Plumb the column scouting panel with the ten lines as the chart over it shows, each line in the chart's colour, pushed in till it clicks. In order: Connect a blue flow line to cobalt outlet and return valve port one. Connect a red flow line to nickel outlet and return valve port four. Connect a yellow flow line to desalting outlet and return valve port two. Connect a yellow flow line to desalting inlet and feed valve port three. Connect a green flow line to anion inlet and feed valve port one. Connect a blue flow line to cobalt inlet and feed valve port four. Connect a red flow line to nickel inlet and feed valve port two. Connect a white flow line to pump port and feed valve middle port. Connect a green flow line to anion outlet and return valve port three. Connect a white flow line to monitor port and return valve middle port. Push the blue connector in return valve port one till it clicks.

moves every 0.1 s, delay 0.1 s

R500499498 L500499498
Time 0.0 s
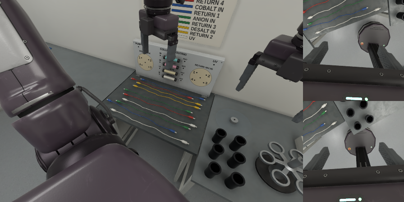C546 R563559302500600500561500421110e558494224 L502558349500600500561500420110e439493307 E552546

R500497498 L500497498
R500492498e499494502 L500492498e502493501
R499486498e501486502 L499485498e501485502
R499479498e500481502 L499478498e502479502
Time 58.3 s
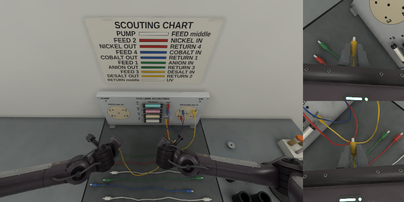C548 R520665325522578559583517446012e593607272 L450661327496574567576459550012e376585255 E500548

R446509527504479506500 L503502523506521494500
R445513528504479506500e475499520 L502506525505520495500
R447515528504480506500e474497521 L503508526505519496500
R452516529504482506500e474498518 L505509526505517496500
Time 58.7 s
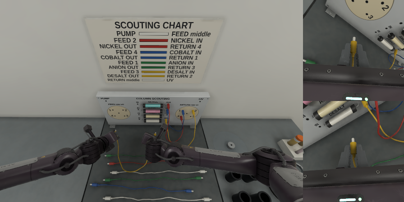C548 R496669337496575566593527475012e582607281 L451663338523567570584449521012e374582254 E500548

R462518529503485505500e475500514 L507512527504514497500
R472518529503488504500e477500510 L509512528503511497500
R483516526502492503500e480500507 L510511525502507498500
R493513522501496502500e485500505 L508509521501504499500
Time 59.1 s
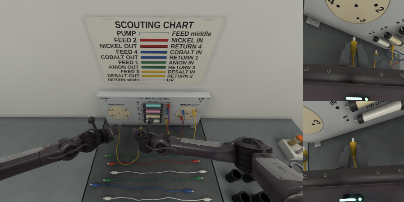C548 R480677350478571567594533497012e572606286 L454668350540562567583445501012e379586260 E500548

R498507515 L505505514
R500502508 L502501508
R501500503 L501500502
hold
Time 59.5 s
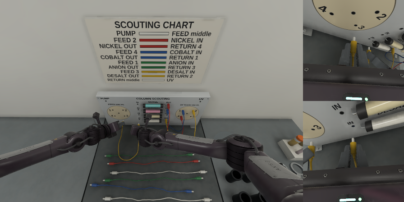C548 R478680356475570567594534499012e569606287 L456671356542562567583444499012e381588262 E500548

L501499499
hold
hold
hold
R502499499 L502499499
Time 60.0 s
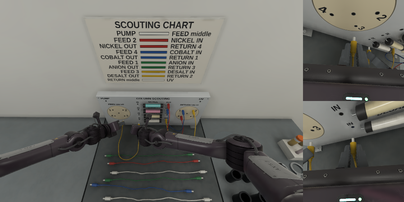C548 R478680356475570567594534499012e569606287 L456671356542562567583444499012e381589263 E500548

hold
R502499499
hold
hold
hold
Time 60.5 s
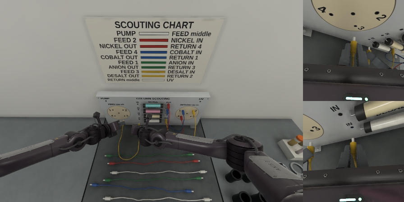C548 R479680356475570567594534499012e570606287 L456671356542562567583444499012e381589263 E500548

R501499504500499500500 L502499504
R501500509 L503499510
R501500513 L502498513
R501499513 L501499513
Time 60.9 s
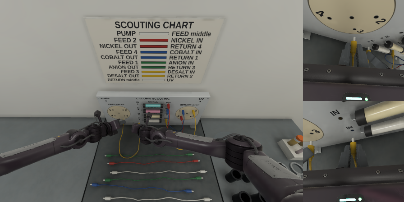C548 R479680360475570567594534499012e568606287 L457671360542562567583444499012e383590265 E500548

R500498509 L501499510
R501498506 L501498507
R502499505 L501498505
R502499505 L501498505
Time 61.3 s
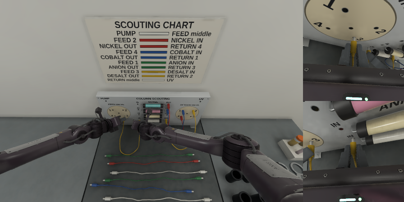C548 R479680364475570566594534499012e567606288 L457671364542562566583444499012e384590267 E500548

R501498506 L501498507e504499507
R501498509501501501500 L500497509e504499508
R501498511 L500497511502499499500
R502498512 L500497513
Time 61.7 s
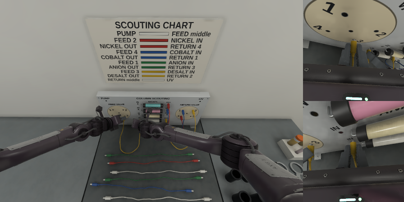C548 R479680366475571566594534499012e566606290 L457671367543562566583444499012e385590270 E500548

R502498515 L500496516
R502498516e494495505 L500496518
R503497514 L500496515
R503497513 L499496513503498500500
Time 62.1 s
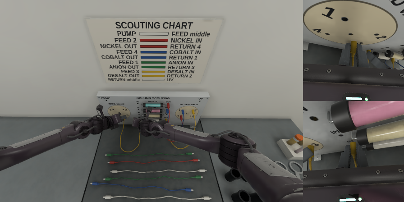C548 R479680369475571566594534499012e564605292 L457671369543562565583444499012e386591273 E500548

R502498509 L500496509
R501498504 L500497504502499500500
R501499501 L501498501
R501499500502500500500 L501498500
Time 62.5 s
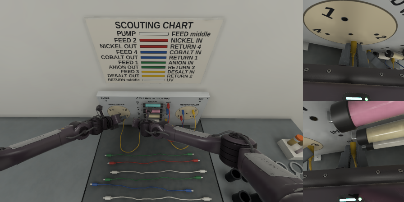C548 R479680367475571566594534499012e565605290 L457671367543562566583444499012e385590270 E500548

R501499500501500500500 L501498500
hold
hold
R501499499500500500500
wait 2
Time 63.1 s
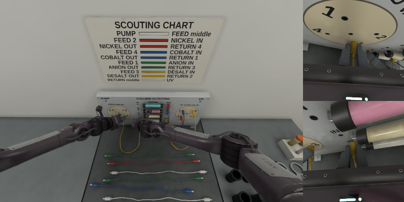C548 R479680366475571566594534499012e566605289 L457671366543562566583444499012e385590268 E500548

hold
R501499498500500500510 L501498500501500500510
R501499498500500500507 L501498499501500500507
hold
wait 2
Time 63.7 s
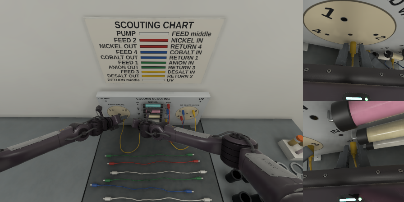C548 R479680366475571566594534499022e566605288 L457670366543561567583444499022e385590268 E500548

L501500499
R501498498 L500499497
R502494493501500500500 L498495492
R506490486501501500500 L494491485500499501500
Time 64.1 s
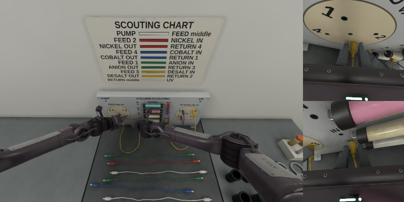C548 R479679365475571566594534499019e567605288 L456670365543561567583444499019e384590267 E500548

R511485476500502500500 L491488475499497501500
R519483467500506500500 L488488468499493502500
R529484461500511499500e527499490 L486491463499488504500
R537487458499515497500e526498489 L485495461498484506500
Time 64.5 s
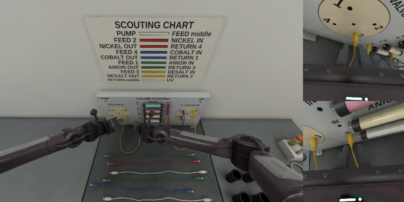C548 R485673354480570568594534493019e578605284 L451666355536563569584446506019e377585258 E500548

R542492456498519496500e522500488 L484498462496479508500
R543497453497522496500e517501489 L483500463495476509500
R542499451496523496500e513501491 L482499463495475510500
R541501449495523496500 L482498463495474511500
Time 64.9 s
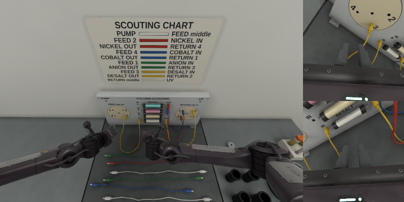C548 R503670334503574568589528465019e587605280 L443665338505570571583457536019e375584254 E500548

R541502448495523495500 L483498463494474511500
R543504452495523495500 L484501463494475510500
R546508461496524495500 L486507467494475509500
R551513472496524495500 L488515474493475508500
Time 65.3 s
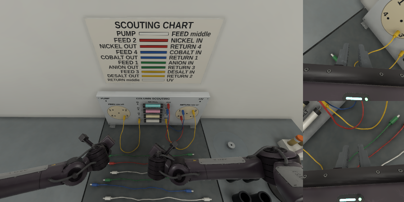C548 R521671313529577556574519435019e592606276 L436665322468574559568474569019e380589260 E500548

R556519483496525495500 L492525480493476507500
R560523491496525495500 L494531483493477506500
R561524495497524495500 L495533485493477505500
R557523499497524495500 L496532486493477505500
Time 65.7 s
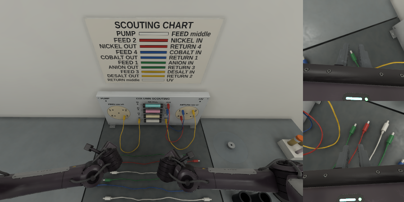C548 R545680307553577536546510412019e598608264 L431677314444575535540488591019e390603260 E500548

R546520503496524496500 L499528490493478504500
R530516507496521496500 L502522497495480502500
R510511514497517497500 L506514505497484501500
R492506520498513499500 L510507511498488500500
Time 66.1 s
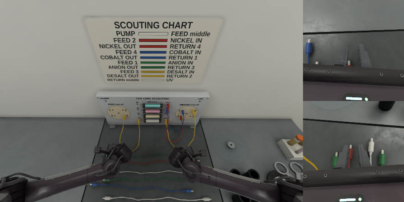C548 R562689309565575511514502401019e592615257 L431688311433574508509498600019e404615260 E500548

R480503522499508500500 L512503514499492500500
R477501520499504500500 L511501513500496500500
R482500514500502500500 L509500510500498500500
R489500508501501500500 L505500506
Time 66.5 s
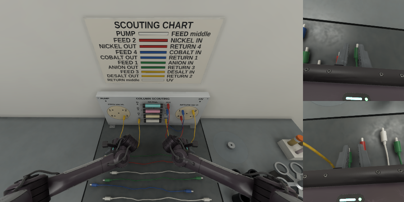C548 R555690318566575501502500400019e581619262 L436690316433574499498500600019e413618263 E500548

hold
R499499500500500500500
hold
L501499499
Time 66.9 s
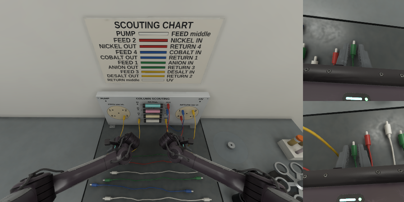C548 R553691320567575501501500400019e579620263 L437690318433574499498500600019e413618264 E500548

hold
hold
R500501499 L500501500
R500503499 L500503500
R500506499 L500506500500500499500
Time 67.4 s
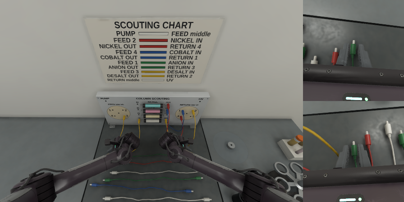C548 R553691320567575501501500400019e579620263 L437691318433574499498500600019e414619264 E500548

R500509499 L500510499
R500509499 L500510499
R500507499 L500508499
R500504499
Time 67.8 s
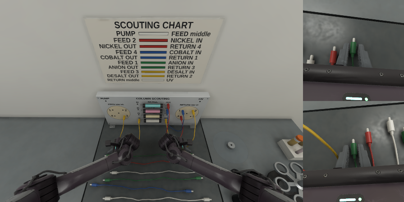C548 R553695320567575501501500400019e577621263 L437695318433574498498500600019e416620262 E500548

hold
R500500499
R500500499500500500481 L500500499501501500481
hold
L500499499500500500500
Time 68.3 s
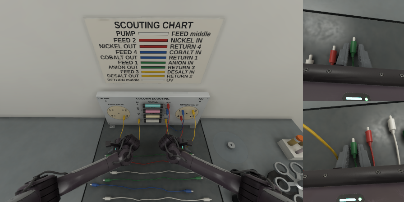C548 R553696320567575501501500400019e576621263 L437696318433574500499499600019e416620262 E500548

hold
hold
hold
hold
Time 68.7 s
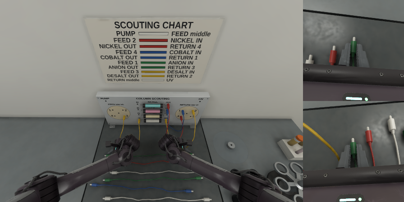C548 R553696320567575501501500400012e576621263 L437695318433574499498500600012e416620262 E500548

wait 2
R500498499 L500498499
R500492499e499493500 L500493499e501494499
R500484499e499485500 L500484500e502485499
R500478499e499479501 L500477499e501480500
R500474499e501478501 L500474499e499478501
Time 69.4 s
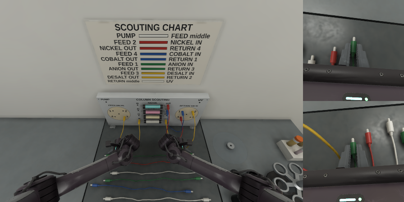C548 R553695320567575501501500400012e577620263 L437695318433574499498500600012e416619262 E500548

R500474499e501479501 L500475499e500479501
R500478499e499480501 L500478499e501480501
R500481500e498480501 L500480499e502481501
R500484500e496481500 L500484499e504482500
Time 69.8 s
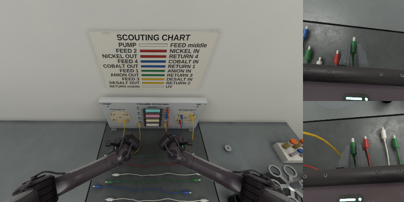C548 R553694320567575501501500400012e577619263 L437694318433574499498499600012e415619262 E500548

R500491499e495487500 L500491499e506488499
hold
L500500499
hold
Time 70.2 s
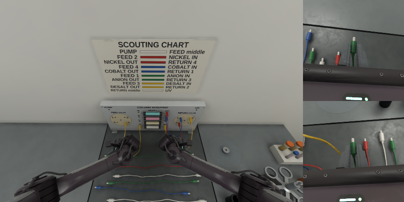C548 R553696320567575501501500400012e576621263 L437696318433574499498500600012e416620262 E500548

hold
R500499495501497500500 L500499496501503499500
R499499490502493501500 L501499492502507498500
R494497486502487502500 L501497490504512497500
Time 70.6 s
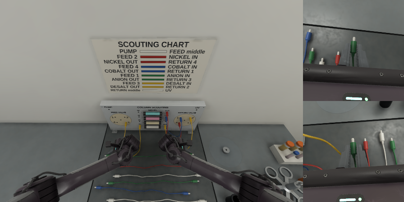C548 R553696318566575504505501400012e579620261 L437696317434575502502499600012e413620260 E500548

R488494486503483503500 L501494490506516495500
R481491491503480503500 L500491495507520494500
R474487499503479503500 L499488502507523494500
R468484507503478503500 L499485508508524494500
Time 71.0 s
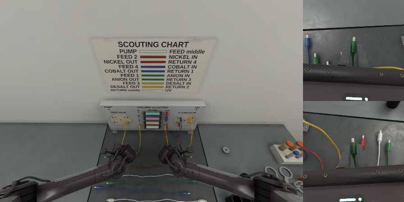C548 R546693315559577524531506405012e587616264 L437693315444578526528489595012e399613257 E500548

R465483512503478502500 L499484510508524493500
R465482513504479502500 L499483511508524493500
R464481512504479503500 L499481510508524494500
R464482512503478503500 L499481510509524494500
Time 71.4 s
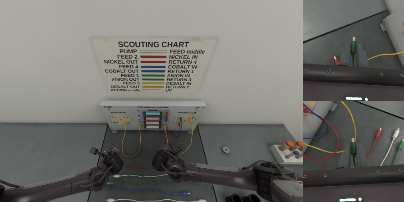C548 R531685319545577546560512421012e587611272 L437686320466578552558474577012e386602252 E500548

R462484514503478503500 L500481512509523493500
R458488518504477504500 L501482516508523493500
R454492522504477505500 L502482522507523493500
R451496526503476506500 L502483528506523493500
